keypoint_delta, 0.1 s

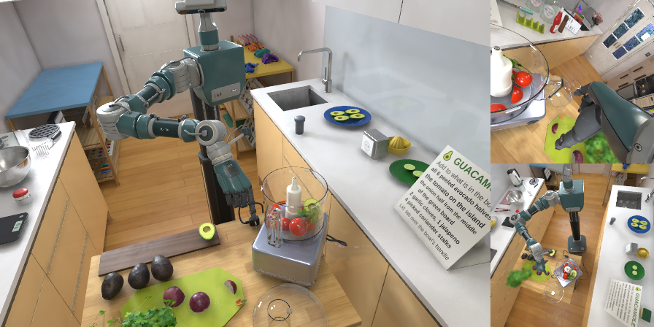R -52 602 677, 1 100 -1, 54 -1 -84, 70, tips 15 -11 123, 15 104 124, 7 43 74, -10 40 66, -22 39 59. Base. Camera 886, -4 56 83, 100 7 0

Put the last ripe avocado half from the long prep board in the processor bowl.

R455537529501501507494501492t501500501i500500500m500500500r500500500l500500500
